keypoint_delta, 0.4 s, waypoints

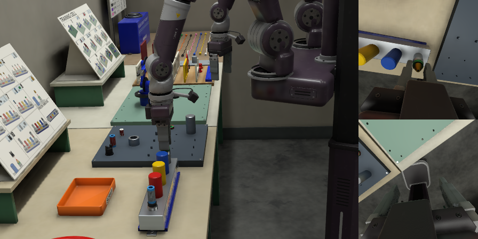R 127 493 1788, 0 100 0, 51 0 86, 94. L -72 558 1315, 1 100 0, 11 0 99, 29. Base. Camera 648, -2 35 94, 100 6 0

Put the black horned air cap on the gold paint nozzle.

R500500501500500499500500499 L500483499499501501500501501 B501500500
